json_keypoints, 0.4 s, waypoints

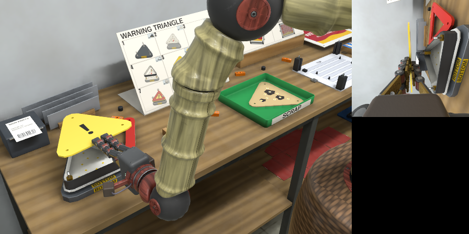R 564 400 142, 100 4 -6, -6 -3 -100, 3. Base. Camera -140 688 709, 67 -50 -55, -60 -80 -1
{"arm": {"points": [443.9, 395.0, 149.4, 564.3, 400.3, 154.0, 563.0, 399.6, 130.9]}, "base": [0.0, 0.0, 0.000]}

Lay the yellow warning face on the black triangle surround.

{"arm": {"points": [431.2, 416.0, 106.3, 550.9, 414.7, 118.9, 551.4, 414.6, 98.8]}, "base": [0.1, 0.1, 0.000]}
